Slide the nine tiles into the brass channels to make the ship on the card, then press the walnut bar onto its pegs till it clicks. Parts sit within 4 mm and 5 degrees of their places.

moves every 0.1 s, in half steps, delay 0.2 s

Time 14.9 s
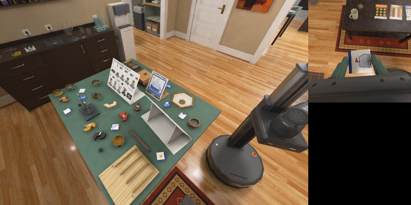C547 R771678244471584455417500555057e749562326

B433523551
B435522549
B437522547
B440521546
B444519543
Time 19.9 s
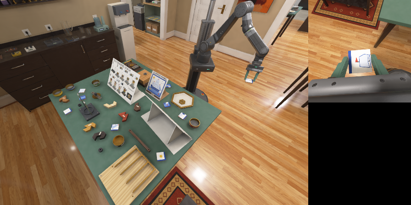C547 R701677486478584451409500541057e667562563

B458470491
B461472492
B464475493
B467478494
B471480494
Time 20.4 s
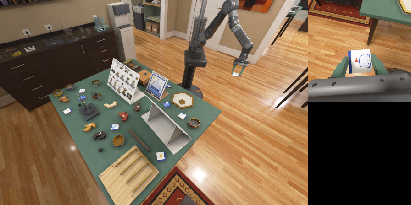C547 R683677508477584452410500544057e652562586

B475482495
B478484495
B482487496
B486490497
B490493498
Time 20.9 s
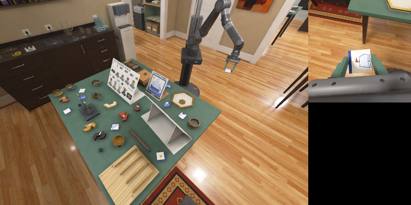C547 R673677521476584452411500546057e643562599

B494496499
hold
B499498500
B497494501
B494489502
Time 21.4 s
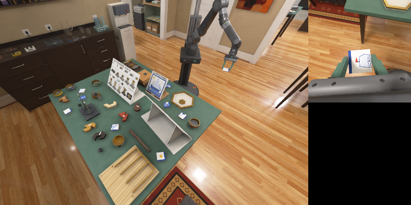C547 R671678524475584453411500546057e641562603

B491485502
B489481502
B487477503
B484473504
B482469505
